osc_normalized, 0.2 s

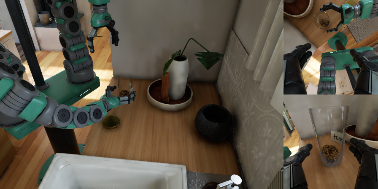R 460 145 969, -9 98 -16, 100 9 0, 98, tips 0 -58 146, 12 57 147, -12 57 147. L 370 133 1191, 0 0 -100, -22 -98 0, 100, tips 0 59 145, 12 -58 147, -12 -58 147. Camera 1010 -478 1600, -45 64 -62, 81 58 1

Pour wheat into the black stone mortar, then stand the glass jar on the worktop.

[0.017, -0.171, 0.044, 0.000, 0.000, 0.000, -0.65, 0.000, 0.000, 0.000, 0.000, 0.000, 0.000, 0.000, 0.000, 0.000, 0.000, 0.000, 0.000, 0.000, 0.000, 0.000, -0.60, 0.000, 0.000, 0.000, 0.000, 0.000, 0.000, 0.000, 0.000, 0.000]
